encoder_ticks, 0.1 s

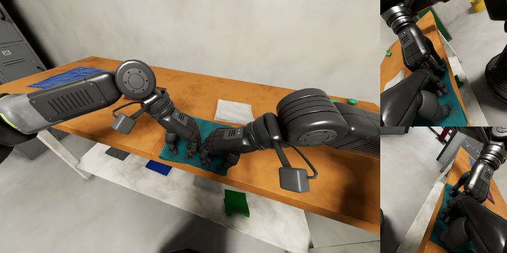R joints 111 64 -76 138 95 -65 19, 371 -125 896, 2 2 -100, 51 86 3, 17, tips 15 34 123, 21 67 125, 5 64 125, -12 62 121, -28 64 109. L joints 110 22 -79 99 114 -73 -30, 423 -40 898, 2 7 -100, 31 95 7, 20, tips 15 -29 124, 21 -65 125, 4 -65 125, -13 -65 121, -27 -67 109. Torso joints 135. Head -10 30. Camera 203 -16 1212, 71 -15 -69, -16 -99 4
3310,2773,1189,3620,3134,1313,2264,17,15,34,123,21,67,125,5,64,125,-12,62,121,-28,64,109,3299,2297,1147,3176,3345,1214,1709,20,15,-29,124,21,-65,125,4,-65,125,-13,-65,121,-27,-67,109,135,1937,2386

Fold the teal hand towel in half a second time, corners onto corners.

3306,2772,1183,3621,3129,1311,2266,22,15,29,124,21,66,125,4,65,124,-12,60,121,-28,63,109,3299,2296,1143,3178,3341,1213,1707,20,15,-29,124,22,-63,125,4,-67,126,-13,-65,121,-28,-66,109,135,1935,2387
